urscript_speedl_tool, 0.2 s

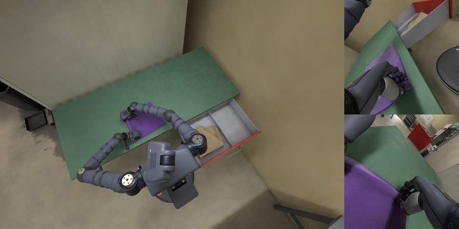R -394 1345 506, -8 99 9, -89 -3 -45, 8, tips 15 40 121, 21 63 124, 5 63 124, -13 63 122, -28 64 109. L -286 1345 333, 2 100 1, -85 2 -53, 10, tips 16 -39 121, 20 -63 124, 4 -64 124, -12 -63 122, -27 -65 110. Base. Camera 2183, 1 92 38, 100 -1 0

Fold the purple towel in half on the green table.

speedl(in_tool([-0.002, -0.013, 0.005, 0.00, 0.00, 0.00]), a=5) # right
rq_move(255) # right
set_thumb([0.001, 0.017, -0.007]) # right
set_index([-0.002, -0.011, -0.003]) # right
set_middle([0.000, -0.009, 0.000]) # right
set_ring([0.000, -0.008, 0.000]) # right
set_little([-0.004, -0.011, 0.000]) # right
speedl(in_tool([0.001, -0.009, 0.005, 0.00, 0.00, 0.00]), a=5) # left
rq_move(255) # left
set_thumb([-0.003, -0.010, -0.004]) # left
set_index([0.002, 0.008, 0.000]) # left
set_middle([0.000, 0.000, 0.000]) # left
set_ring([0.000, 0.006, 0.001]) # left
set_little([0.000, 0.000, 0.000]) # left
set_base([0.000, 0.000, 0.00])
